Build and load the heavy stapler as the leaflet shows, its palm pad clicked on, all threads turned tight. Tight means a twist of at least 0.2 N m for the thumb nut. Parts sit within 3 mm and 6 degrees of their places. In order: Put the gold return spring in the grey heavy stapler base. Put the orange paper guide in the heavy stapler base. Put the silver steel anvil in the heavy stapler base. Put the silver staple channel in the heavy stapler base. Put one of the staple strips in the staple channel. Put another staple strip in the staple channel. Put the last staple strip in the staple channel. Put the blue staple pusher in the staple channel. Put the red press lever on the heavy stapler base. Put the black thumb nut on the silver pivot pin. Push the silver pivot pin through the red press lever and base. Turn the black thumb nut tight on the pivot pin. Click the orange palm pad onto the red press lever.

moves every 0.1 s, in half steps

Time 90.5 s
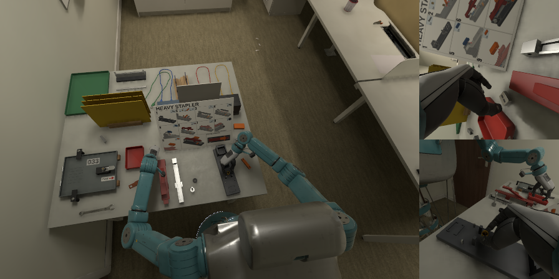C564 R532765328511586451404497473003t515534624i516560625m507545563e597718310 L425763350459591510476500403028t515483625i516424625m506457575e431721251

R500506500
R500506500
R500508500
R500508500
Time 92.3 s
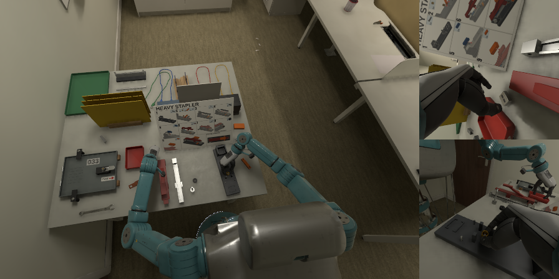C564 R532768328511586451404497473006t515532624i516561626m507545563e596718310 L425763350459591510476500403028t515483625i516424625m506457575e431721251

Rt500498500i500502500
Rt500498500i500502500
Rt500495500i500504500m500499503
Rm500498504
Rm500499507
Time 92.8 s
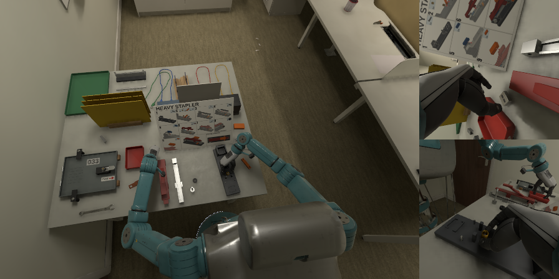C564 R532768328511586451404497473012t515528625i516566626m507543566e596718310 L425763350459591510476500403028t515483625i516424625m506457575e431721251

Rm500500505
Ri500501500m500500503
Rm499500502
Rm499500502
Rm500500502
Rm500500502
Rm500500502
Rm500500502
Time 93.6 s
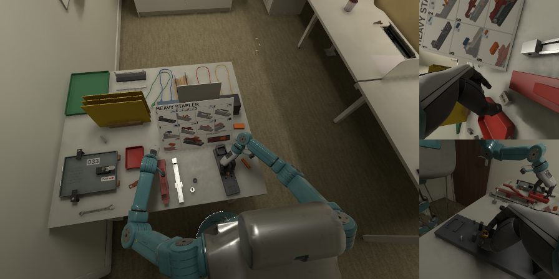C564 R532768328511586451404497473013t515527624i516567626m506543573e596718310 L425763350459591510476500403028t515483625i516424625m506457575e431721251

R500496500
R500488500
R502478499502502499500
R504466500504506498500
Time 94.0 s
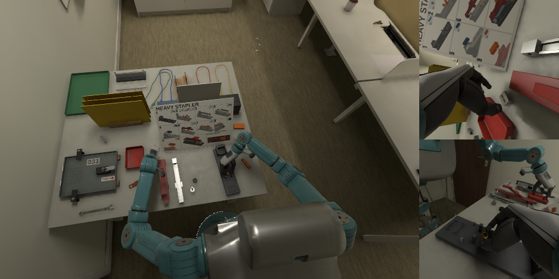C564 R532766328511587451404497473013t515527624i516567626m506543574e597718310 L425763350459591510476500403028t515483625i516424625m506457575e431721251

R508464503507510497500t500496500i499504500
R515474504513516494500t500490500i499509500
R518486507518522492500t500485500i500514500
R521494508521526493500t500483500i500517500
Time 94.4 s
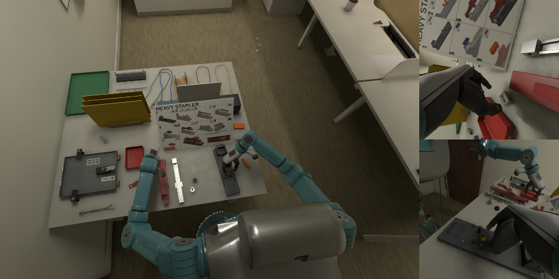C564 R534760329509591459401503485026t515519625i515575626m506543574e606719309 L425763350459591510476500403028t515483625i516424625m506457575e431721251

R523498508523528492500t500482500i500518500
R523500508522528490500t500482500i500517500
R524500509522528490500
R522500510523528492500
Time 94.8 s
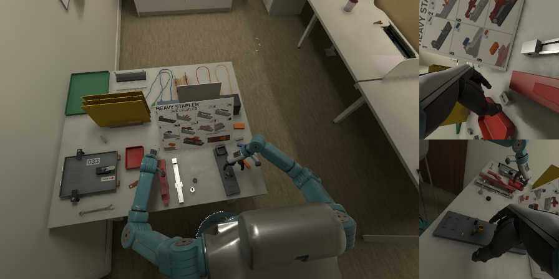C564 R539760332508596473401510507058t515497625i515597626m506543574e617721305 L425763350459591510476500403028t515483625i516424625m506457575e431721251

R521500508525528492500
R521500508524528490500
R523502508522528490500
R521502508522528490500
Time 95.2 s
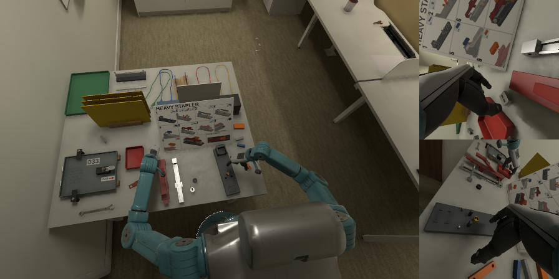C564 R544760334511599488405514530061t515495625i515598626m506543574e624723301 L425763350459591510476500403028t515483625i516424625m506457575e431721251

R522502510524528490500
R522500510524528490500
R521500508523528492500
R521500508523526492500
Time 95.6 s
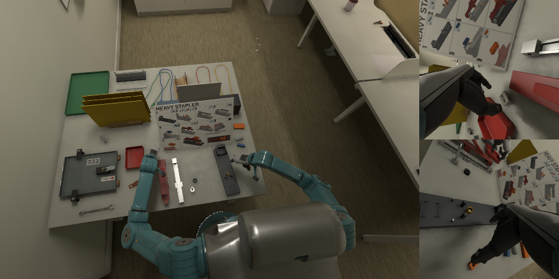C564 R549760337516599503415513551061t515495625i515598626m506543574e627724297 L425763350459591510476500403028t515483625i516424625m506457575e431721251

R521502508524526490500
R519502509524528490500
R519502509524528490500
R520502511524528490500
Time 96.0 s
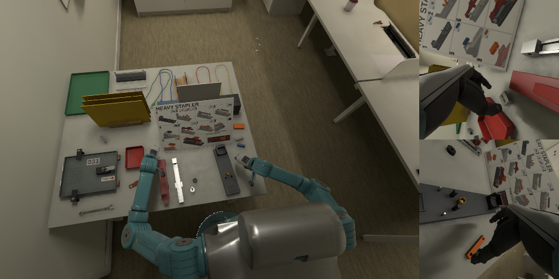C564 R554760339525596515428508569061t515495625i515598626m506543574e627727294 L425763350459591510476500403028t515483625i516424625m506457575e431721251

R519504509522526490500
R517510508518522492500
R511514506515518494500
R506514504509510496500
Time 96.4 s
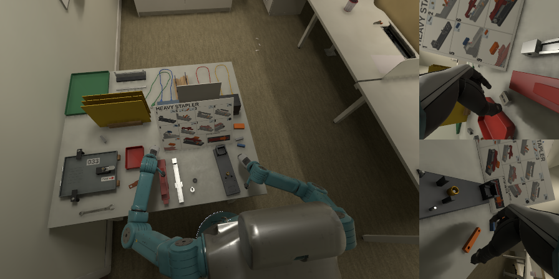C564 R557762341533592523440502580061t515495625i515598626m506543574e625730291 L425763350459591510476500403028t515483625i516424625m506457575e431721251

R503512501504504498500
hold
hold
hold
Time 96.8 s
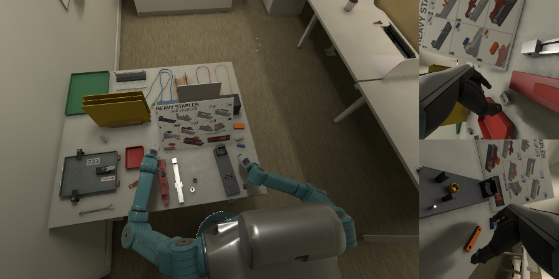C564 R558764341535591524443500582061t515495625i515598626m506543574e624731290 L425763350459591510476500403028t515483625i516424625m506457575e431721251

R503514501
R504528505
R507538506500498500500
R509540507t500502500i500499500
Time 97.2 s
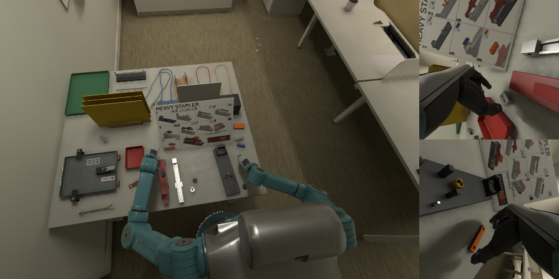C564 R558768342535591524443500582061t515495625i515598626m506543574e625731288 L425763350459591510476500403028t515483625i516424625m506457575e431721251

R509532507t500504500i500496500
R507522506
R503510503t500504500
Rt500503500i500497500
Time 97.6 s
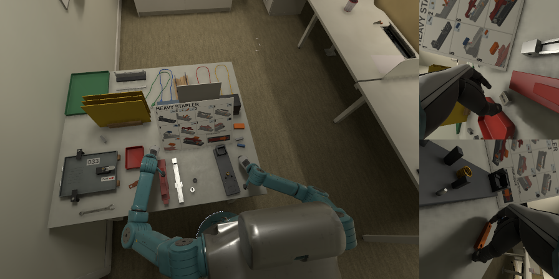C564 R560774343535591524442500582054t515500625i515594626m506543574e627731287 L425763350459591510476500403028t515483625i516424625m506457575e431721251

Rt500503500
Rt500503500i500497500
Rt500503500i500497500
Rt500503500
Rt500499500i500502500
Rt500505500i500496500m500500499
R500498500t500512500i500488500m500500497
R500488500t501517500i501483500
R499476498500498500500m500500497
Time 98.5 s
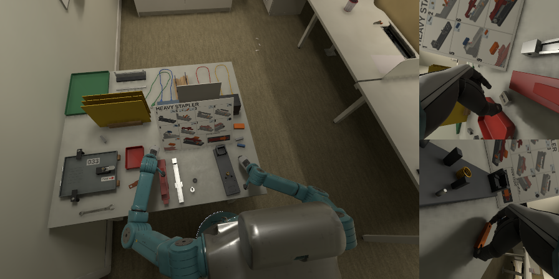C564 R560773343534591525442500582046t515505625i515589626m506543571e627731287 L425763350459591510476500403028t515483625i516424625m506457575e431721251

R495460493500490500500t501518499i501483499m500500497
R487448486500482500500m500500497e513484520
R481446476500472500500m500500497
R477452471500466500500t500517499i501483500m500500497
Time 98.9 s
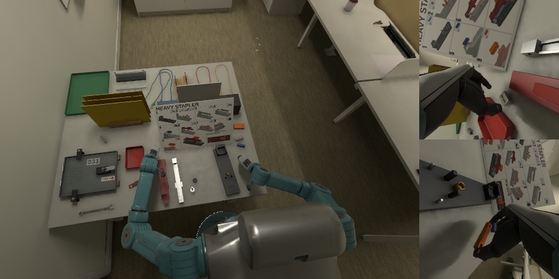C564 R558764341532591528435499576046t516506625i515589625m506543568e629728291 L425763350459591510476500403028t515483625i516424625m506457575e431721251

R473462468499462498500
R473470468499460498500m500500497
R473478468498460501500
R473482468498460501500
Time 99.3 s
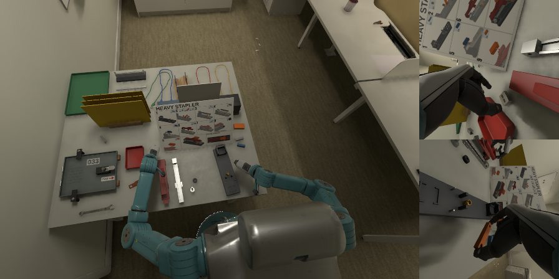C564 R551756334522591537414500551046t515506625i515589626m506543565e632725293 L425763350459591510476500403028t515483625i516424625m506457575e431721251

R473486468500460500500m500501498
R473490468500462500500
R473494468498462501500
R474498470498460501500
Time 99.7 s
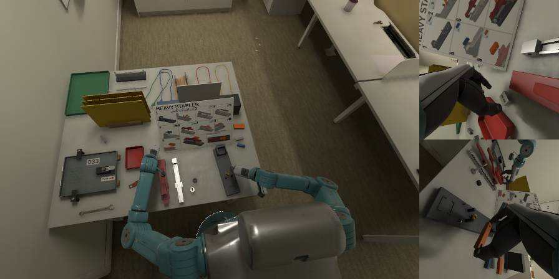C564 R545753327510591541403500524046t515506625i515589626m506544563e634722296 L425763350459591510476500403028t515483625i516424625m506457575e431721251

R474502470500460500500
R474506470500460500500
R474516470500462500500
R474526470498462501500
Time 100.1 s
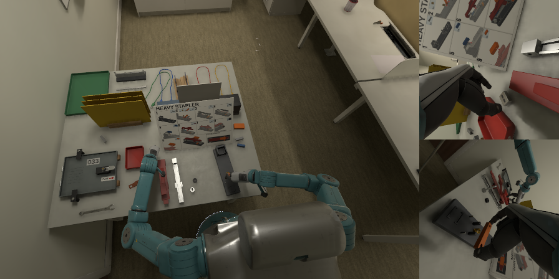C564 R539755320498590543400501494046t515506625i515589626m506544563e635720298 L425763350459591510476500403028t515483625i516424625m506457575e431721251

R478532475498468501500
R483534481500476500500
R491528489500486500500
R498520494
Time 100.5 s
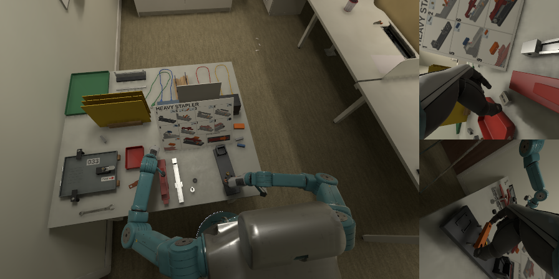C564 R535762316490591541403501476046t515506625i515589626m506544563e634720299 L425763350459591510476500403028t515483625i516424625m506457575e431721251

R499510498498498501500
R500504500
hold
hold
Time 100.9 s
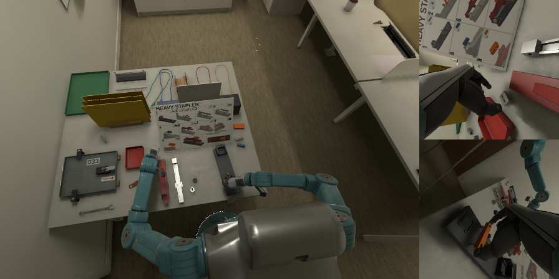C564 R535763316489591540403500475046t515506625i515589626m506544563e634720299 L425763350459591510476500403028t515483625i516424625m506457575e431721251

hold
R502502499503500501500
R502506499
R502508499
R500508500
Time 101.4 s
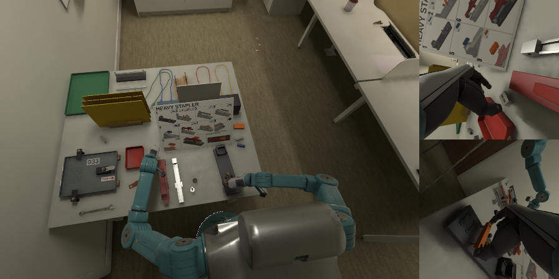C564 R535764316489590542403500475046t515506625i515589626m506544563e634720298 L425763350459591510476500403028t515483625i516424625m506457575e431721251

R500508500
R500508500
R500508500
R500510500
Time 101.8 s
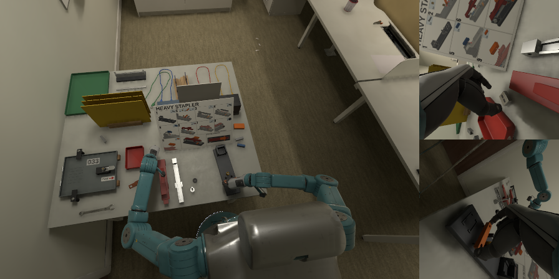C564 R535766316489590541403500475046t515506625i515589626m506544563e634721297 L425763350459591510476500403028t515483625i516424625m506457575e431721251

R500512500
R500512500
R500510500
R500508500
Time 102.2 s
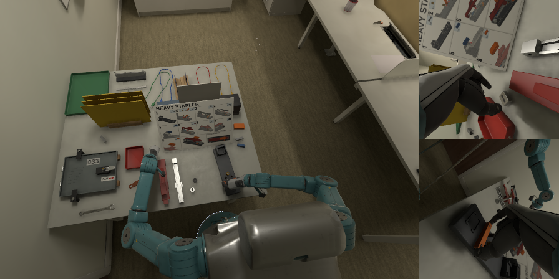C564 R535768316489590541403500475046t515506625i515589626m506544563e634721297 L425763350459591510476500403028t515483625i516424625m506457575e431721251

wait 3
Rt500508500i500491500
Rt500499500i500499500
Ri500501500
Rt500499500i500502500
Rt500499500i500502500
Rt500498500i500503500
Rt500496500i500503500
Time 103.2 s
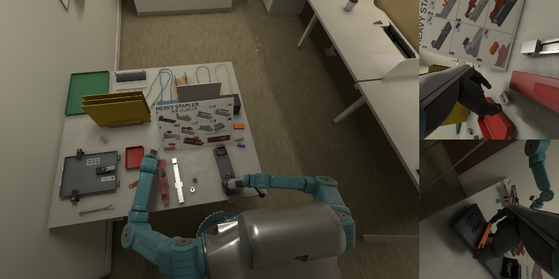C564 R535769316489590541403500475052t515502625i515594625m506544563e634721297 L425763350459591510476500403028t515483625i516424625m506457575e431721251

Rt500496500m500500502
Rm500499506
Rt500498500m500500507
Rm500500506
Rm500500506
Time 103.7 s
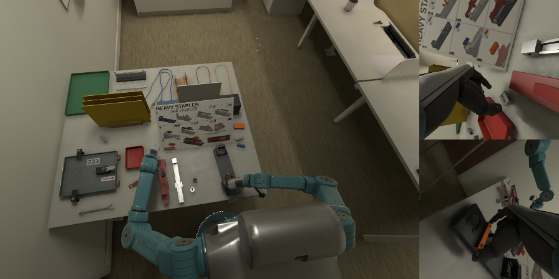C564 R535769316489590541403500475056t515499625i515595625m506544569e634721297 L425763350459591510476500403028t515483625i516424625m506457575e431721251

hold
hold
R500490500 L497514499500504500500
R500476500i500501500m500500501 L495528498500508500500
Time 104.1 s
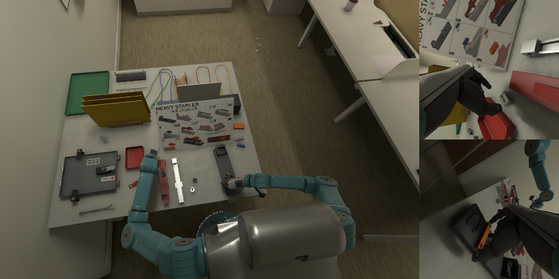C564 R535768316489590541403500475056t515498625i515595625m506543574e634721297 L425764350459591511475500403028t515483625i516424625m506457575e431721251

R504462505499504503500 L490538498501510502500
R509456511498510505500 L489542500501508502500t500497500i500503500
R519462518498518510500 L492534501t500495500i500505500
R526470526495526513500 L492522501500502500500t500495500
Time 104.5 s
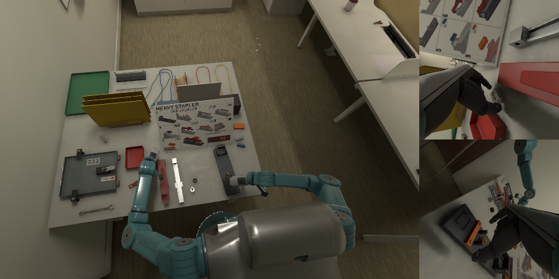C564 R537760318488590541402496482056t515498625i515596625m506543574e637719297 L423772350459590513470500405025t515481625i516426625m506457575e431721250

R531478532494532516500 L496510502t500495500i500505500
R534482533494534516500 L498504501t500495500i500505500
R535482535494534516500 Lt500495500i500505500
R535482535495534518500e530492474 Lt500495500i500505500
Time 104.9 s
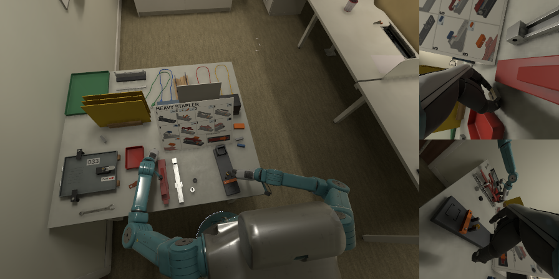C564 R544756324488591540401485503056t515498625i515596625m506543574e644719291 L422774350459590513469500405017t516476625i516431626m506457575e432721251

R535484535495534518500e528492473 Lt499495500i499503500
R534482533495532518500e523498473 Lt500495499i500505499m500500499
R534482533492532517500e520502472 Lt500490497i501510497m500500497
R535482535492534517500e516504471 Lt501486495i502515495
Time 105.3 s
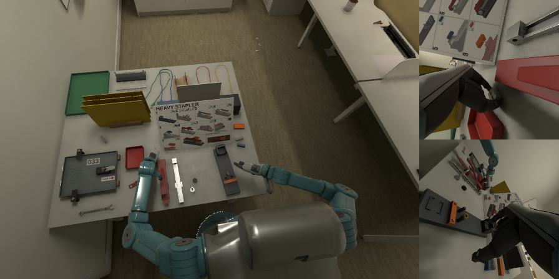C564 R552751332485591538409472531056t515498625i515596625m506543574e650718285 L422774350459590513469500405014t515474625i515433626m506457573e432721251

R535482535494534516500 Lm500500497
R534484533494534516500 Lt501484496i502515496m500500497
R534484533495534518500 Lm500500497
R535482535495534518500 Lm500500497
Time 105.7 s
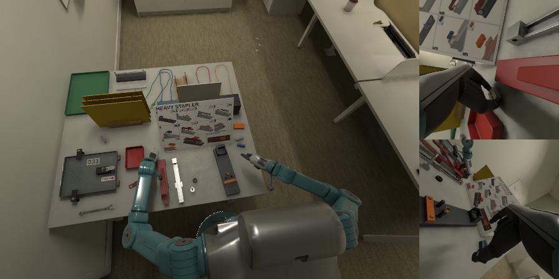C564 R559748340483591537424464555056t515498625i515596625m506543574e652719279 L422774350459590513469500405013t515473624i515434625m506456570e432721251

R535482535494534516500
R534482533494534516500 Lt501485496m500500497
R533484531494532516500
R530486529496528515500 Lm500500497
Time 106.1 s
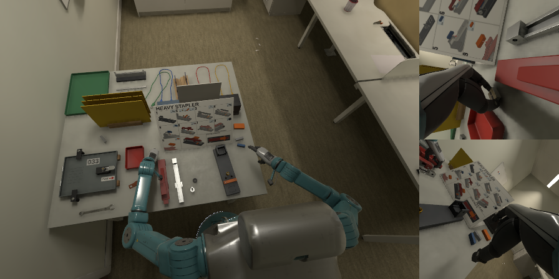C564 R567744347481591537445459573056t515498625i515596625m506543574e652721275 L422774350459590513469500405013t515473624i515433625m506456566e432721251

R523488523496522511500
R513492514496516506500 Lm500499497
R506496508499508503500
hold
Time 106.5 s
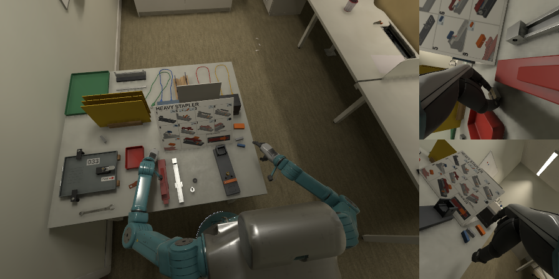C564 R570742351480591537457458580056t515498625i515596625m506543574e651722274 L422774350459590513469500405013t515473624i515433625m506456563e432721251

R502500499
hold
L500498500
L502488499
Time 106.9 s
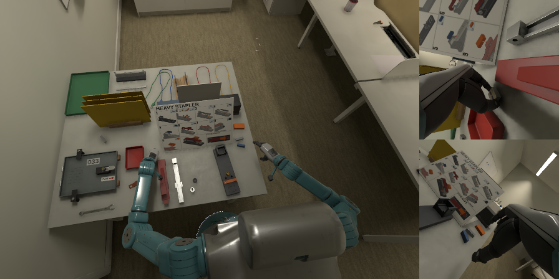C564 R570742350480591537457458580056t515498625i515596625m506543574e651722274 L422774350459590513469500405013t515473624i515433625m506455563e432721251

L506474498
L518456492499504498500
L535440485498510496500
L558430477500514496500
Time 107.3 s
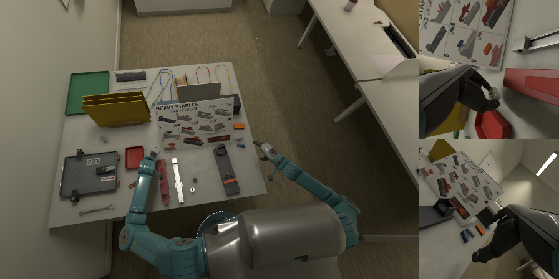C564 R570742350480591537457458580056t515498625i515596625m506543574e651722274 L425767349460591514467500406013t515473624i515433625m506455563e429719249

L572428471500518496500
L580432468499520494500
L585438465499522494500
L591450463499522492500
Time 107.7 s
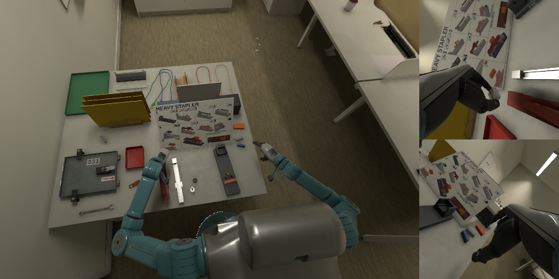C564 R570742350480591537457458580056t515498625i515596625m506543574e651722274 L443750342467592520453502412013t515473624i515433625m506455563e425715245

L594460461499524492500
L601472461499526492500
L603478460499526492500
L604482459499526492500
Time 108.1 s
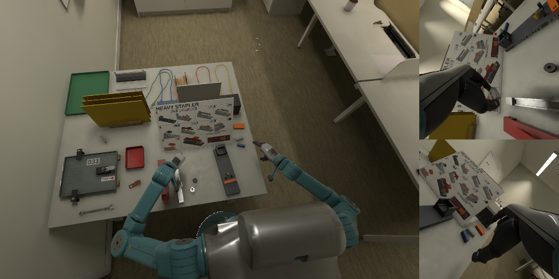C564 R570742350480591537457458580056t515498625i515596625m506543574e651722274 L462744335475594524439504421013t515473624i515433625m506455563e425716244

L603484460501526491500
L603492460501526491500
L604498459499526492500
L604504459499526492500
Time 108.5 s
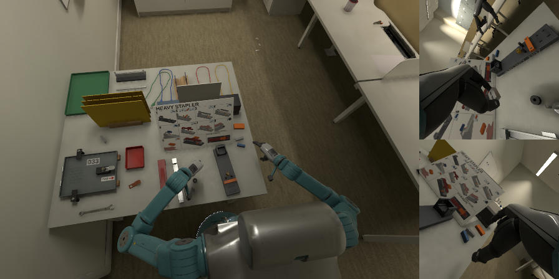C564 R570742350480591537457458580056t515498625i515596625m506543574e651722274 L488742325486595528424508435013t515473624i515433625m506455563e430721247

L603508460499526492500
L603512460499526492500e547538512
L601516461499526492500e551538508
L597530462501524491500e548536501
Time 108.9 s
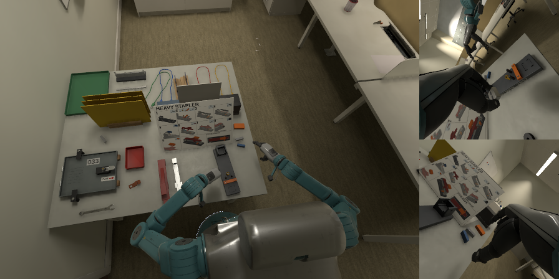C564 R570742350480591537457458580056t515498625i515596625m506543574e651722274 L510744316497596529414512451013t515473624i515433625m506455563e440728249

L592544465501522493500e545532494
L586556467499522494500e545528487
L582562469499522494500e541524484
L569562473499518494500
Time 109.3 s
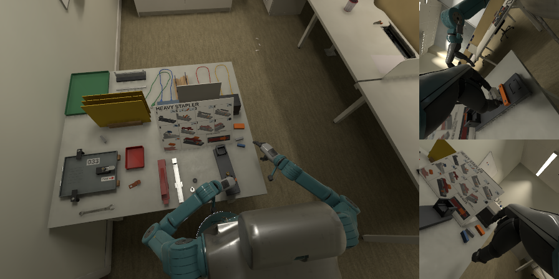C564 R570742350480591537457458580056t515498625i515596625m506543574e651722274 L529756309507595529408517466013t515473624i515433625m506455563e449735247

L551554478500514496500
L529538487
L513524494499504498500
L504512498
